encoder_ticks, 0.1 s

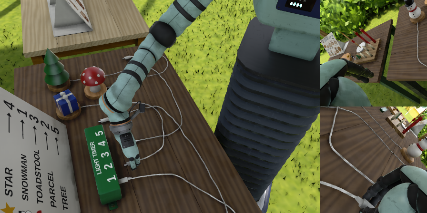R joints 18 34 -9 67 85 -68 -36, 478 -343 45, 0 1 -100, 72 69 0, 8, tips 13 27 104, 20 47 105, 6 48 105. L joints 22 -7 6 136 64 -162 67, 393 209 308, 0 0 -100, -100 0 0, 81, tips 13 10 103, 18 -89 104, 3 -90 105. Torso joints 387. Base. Camera 855 -113 777, -63 -25 -74, -40 92 3
2254,2438,1947,2812,3016,1271,1639,8,13,27,104,20,47,105,6,48,105,2294,1973,2114,3594,2777,205,2806,81,13,10,103,18,-89,104,3,-90,105,387,0,0,2048

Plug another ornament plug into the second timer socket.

2264,2433,1944,2804,3009,1275,1640,0,14,41,100,18,41,103,5,43,102,2294,1973,2114,3595,2777,204,2806,81,13,10,103,18,-89,104,3,-90,105,387,0,0,2048
